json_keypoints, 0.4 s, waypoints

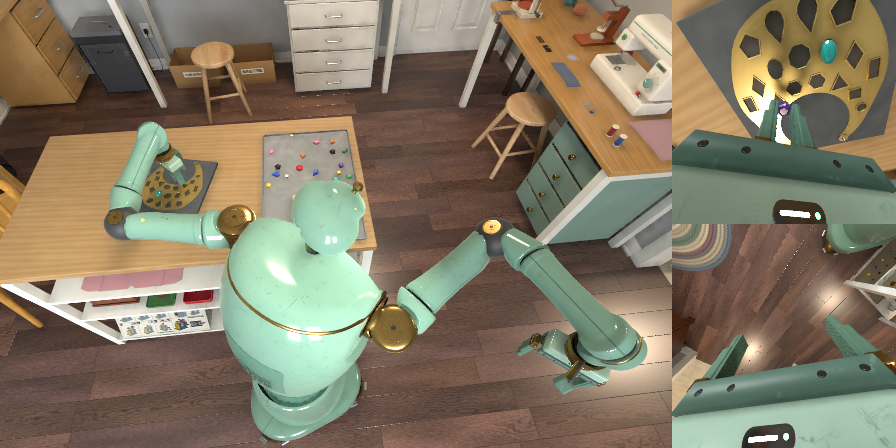R 257 -565 193, 0 0 -100, 0 100 0, 110. L 216 650 56, 3 0 -100, 6 100 0, 17. Base. Camera -139 -261 1009, 45 30 -84, 56 -83 0
{"right": {"points": [257.7, -565.3, 313.2, 257.4, -630.3, 193.2, 257.4, -500.3, 193.2]}, "left": {"points": [213.3, 649.8, 176.0, 217.5, 668.1, 56.1, 215.3, 631.3, 56.1]}, "base": [0.0, 0.0, 0.000]}

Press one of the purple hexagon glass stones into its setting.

{"right": {"points": [258.0, -565.3, 313.2, 257.7, -630.3, 193.2, 257.6, -500.3, 193.2]}, "left": {"points": [191.7, 660.5, 168.4, 195.1, 675.6, 48.5, 193.8, 646.7, 48.4]}, "base": [0.1, -0.1, 0.000]}
